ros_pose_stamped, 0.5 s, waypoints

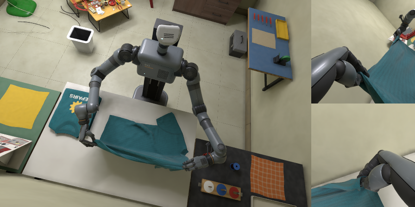R 680 -245 208, 31 79 -53, 93 -36 0, 0, tips 14 41 123, 24 49 124, 6 52 125, -13 48 121. L 661 327 221, 37 -60 -70, -36 61 -71, 0, tips 7 -47 121, 23 -44 123, 6 -58 128, -13 -47 121. Base. Camera 793 24 1324, -40 3 -92, -24 96 13
right_pose: {position: {x: 0.6802, y: -0.2446, z: 0.2084}, orientation: {x: -0.720, y: -0.495, z: -0.402, w: 0.273}}
right_gripper: {position: 0.0000}
right_thumb: {thumb_x: 0.0143, thumb_y: 0.0406, thumb_z: 0.1233}
right_index: {index_x: 0.0236, index_y: 0.0490, index_z: 0.1245}
right_middle: {middle_x: 0.0056, middle_y: 0.0516, middle_z: 0.1251}
right_ring: {ring_x: -0.0126, ring_y: 0.0478, ring_z: 0.1211}
left_pose: {position: {x: 0.6611, y: 0.3275, z: 0.2212}, orientation: {x: -0.247, y: 0.890, z: -0.369, w: 0.107}}
left_gripper: {position: 0.0000}
left_thumb: {thumb_x: 0.0074, thumb_y: -0.0466, thumb_z: 0.1206}
left_index: {index_x: 0.0233, index_y: -0.0444, index_z: 0.1227}
left_middle: {middle_x: 0.0056, middle_y: -0.0583, middle_z: 0.1285}
left_ring: {ring_x: -0.0126, ring_y: -0.0474, ring_z: 0.1214}
base: {forward: 0.0000, left: 0.0000, turn_left: 0.000}

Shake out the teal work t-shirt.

right_pose: {position: {x: 0.7054, y: -0.2417, z: 0.1700}, orientation: {x: -0.733, y: -0.485, z: -0.399, w: 0.261}}
right_thumb: {thumb_x: 0.0231, thumb_y: 0.0805, thumb_z: 0.1004}
right_index: {index_x: 0.0218, index_y: 0.0242, index_z: 0.1111}
right_middle: {middle_x: 0.0056, middle_y: 0.0374, middle_z: 0.1176}
right_ring: {ring_x: -0.0122, ring_y: 0.0482, ring_z: 0.1213}
left_pose: {position: {x: 0.6640, y: 0.3240, z: 0.2178}, orientation: {x: -0.247, y: 0.890, z: -0.369, w: 0.108}}
left_thumb: {thumb_x: 0.0224, thumb_y: -0.0810, thumb_z: 0.1002}
left_index: {index_x: 0.0217, index_y: -0.0243, index_z: 0.1109}
left_middle: {middle_x: 0.0056, middle_y: -0.0379, middle_z: 0.1174}
left_ring: {ring_x: -0.0121, ring_y: -0.0474, ring_z: 0.1214}
base: {forward: -0.0002, left: 0.0000, turn_left: 0.000}
